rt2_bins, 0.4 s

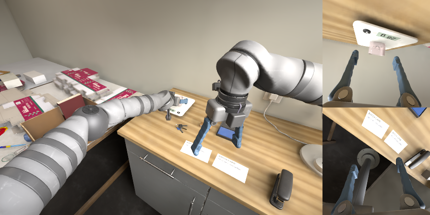R 425 -136 1091, 0 0 -100, 28 -96 0, 124. L 880 -19 975, 84 -26 -47, 29 96 0, 112. Camera 108 7 1445, 82 7 -57, 8 -100 0

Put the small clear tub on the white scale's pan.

0 128 128 128 128 128 128 1 77 144 163 128 127 129 0
